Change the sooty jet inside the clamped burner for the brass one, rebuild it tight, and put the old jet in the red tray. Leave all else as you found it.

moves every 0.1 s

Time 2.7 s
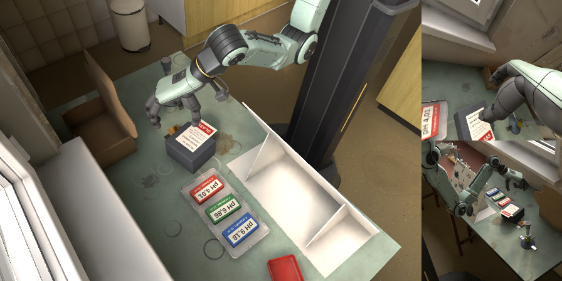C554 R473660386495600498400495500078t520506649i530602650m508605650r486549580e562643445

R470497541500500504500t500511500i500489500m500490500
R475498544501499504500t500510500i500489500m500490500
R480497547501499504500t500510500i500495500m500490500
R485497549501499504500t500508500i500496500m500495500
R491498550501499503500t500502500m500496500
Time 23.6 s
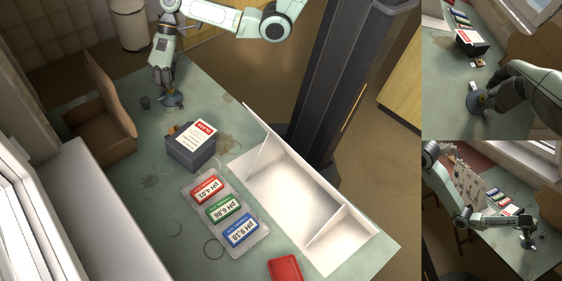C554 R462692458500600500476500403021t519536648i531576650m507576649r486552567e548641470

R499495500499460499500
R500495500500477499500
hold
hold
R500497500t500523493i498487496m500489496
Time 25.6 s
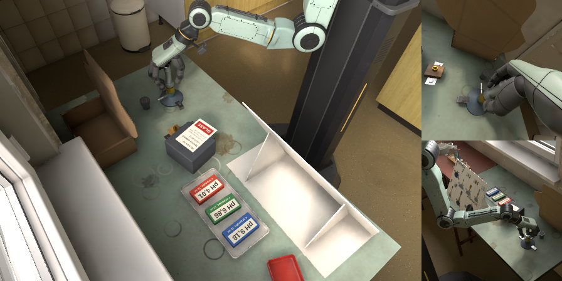C554 R462692458501600499402501481037t519528648i530585650m508584650r486548579e576646463

R500501499501527500500
R500501500501527500500
R500500500500527500500
R500500499500528500500
R500501499501529500500
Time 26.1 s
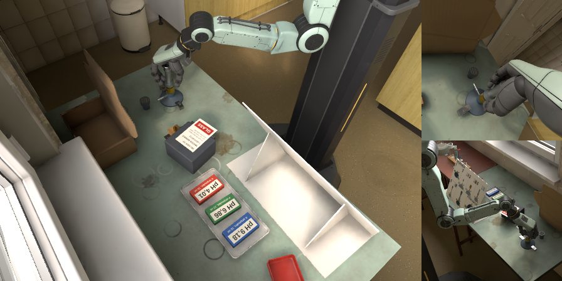C554 R462692457501600500408501539037t519528648i530585650m508584650r486548580e577646462

R500501499501530500500
R500500499500530500500
R500500500500532499500
R499500500500536499500
R499501499500538499500
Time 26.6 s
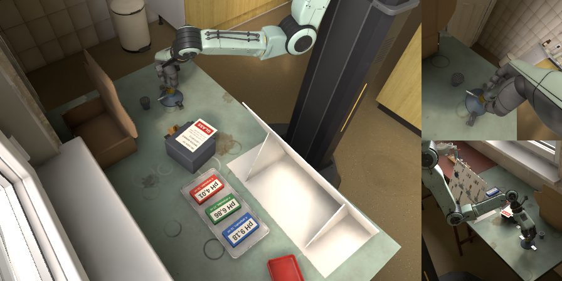C554 R462692457500600500450500586037t519528648i530585650m508584650r486548580e565645458

R499501499500540499500
R499500499500543499500i500499500
R500500500500536499500
R500500500500518498500
hold
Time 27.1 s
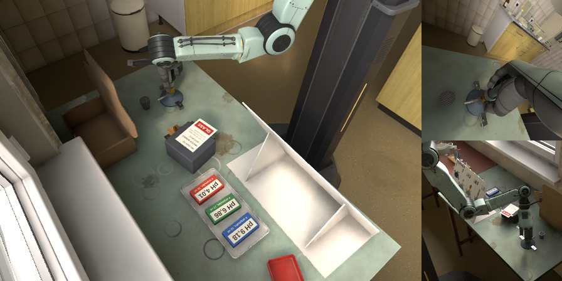C554 R462692457500600500504500600037t519528648i530584650m508584650r486548580e547640452

R501499500500500499500
R500499500
Rt500502501i500496500m500497500
Rt500506501i500492500m500493500
Rt500509500i500494500m500490500
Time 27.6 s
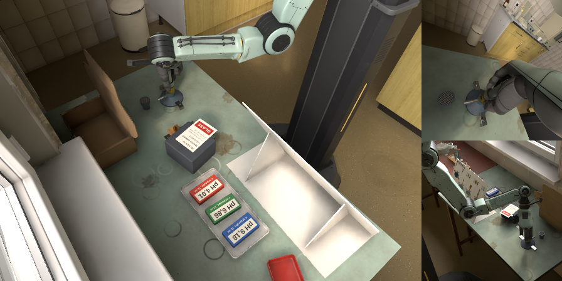C554 R462692457501600500503500600028t519532649i530578650m508579650r486548580e547640452

R500500500500500501500t500506500i500494500m500495500
Rt500501500i500499500
Rt501510497i500494498m500496498r500500499
R500500499500491500500t502521494i499490497m500491496r500500496
R500500499500473500500t503529490i498485495m499487494
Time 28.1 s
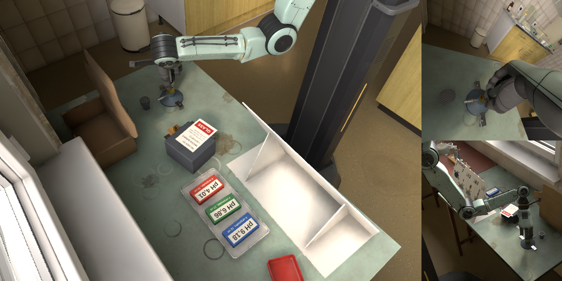C554 R462692457500600500492500600022t519535649i531576650m508576650r486548577e549641452

R501499500500460500500m499487494r500500496
R501499500500458500500i498486495m499486494r500500497
R501499500499461501500r500500497
R500498501499463501500r500501497
R500498500500466501500
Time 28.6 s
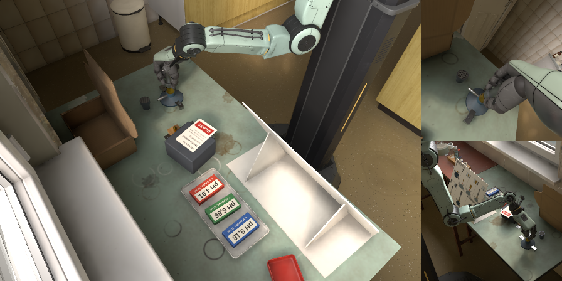C554 R462692457501600500426501567020t520536649i531575650m507575649r486549572e569646459

R501498500500469501500m500487495r500501497
R500498500499469501500
R500498500499470501500r500501497
R500497500500472501500
R500497500500473500500
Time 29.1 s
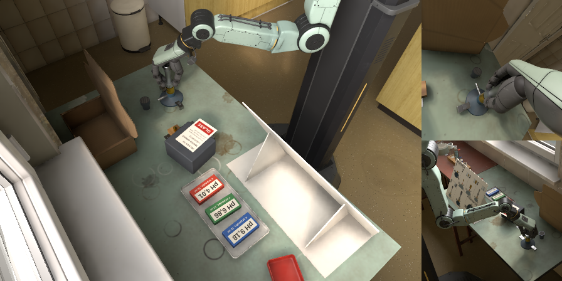C554 R462692457500600501401500516021t520536649i531575650m508576650r486550568e578646462

R500497500499473500500r500501499
R500497500499473500500
R500497500500473500500
R500497500500472500500
R500497500500472500500
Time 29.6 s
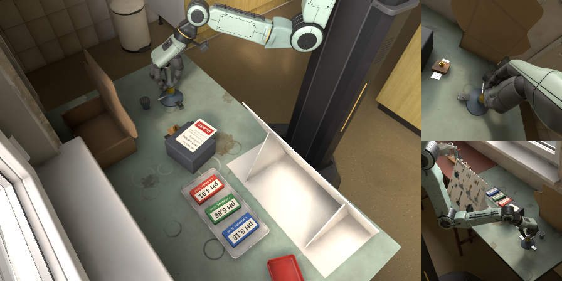C554 R462692457500600500405501469021t520536649i531575650m508576650r486551567e574646463

R500497500499470500500
R500497500499468500500
R500497500500467500500
R500496500500464500500t500527490
R500496500500460500500
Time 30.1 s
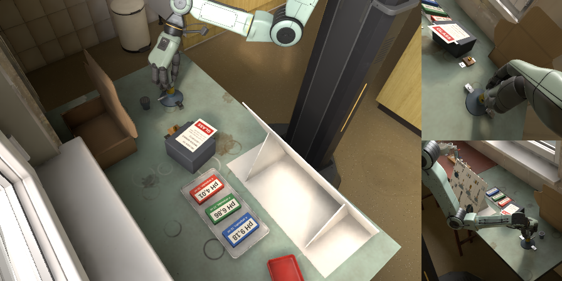C554 R462692458499600500448500414020t520536649i531575650m508576650r486551567e560644467

R499496500500457499500
R499496500500455499500
R499496500500456499500
R500495500500471499500
hold
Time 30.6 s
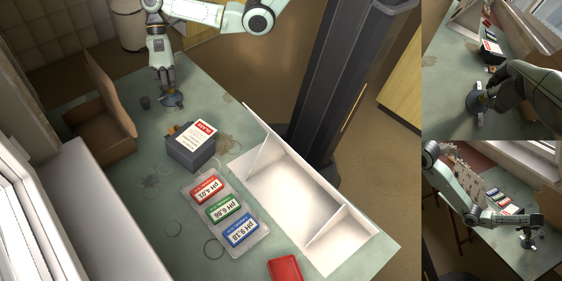C554 R462692458500600499514499401020t520536648i532575650m508576650r486551567e537636471

hold
R500497500501500500500t500522493i497488496m500489495
R500498500t500508498i499496499m500496498
Rt500499500i501500500m499500500
R500498500500503500500i501500500m500501500
